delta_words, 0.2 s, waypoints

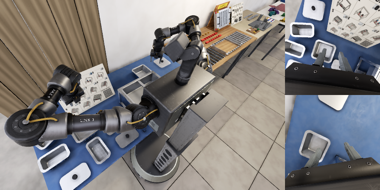R 180 788 1044, 3 99 15, 98 0 -20, 74. L -362 684 468, -24 95 19, 64 0 77, 40. Base. Camera 987, 5 78 62, 100 -7 0

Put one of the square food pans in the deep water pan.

R left 55 down 41 away 3 tipnear 4 cw 17 tipleft 2 L right 1 B500500500
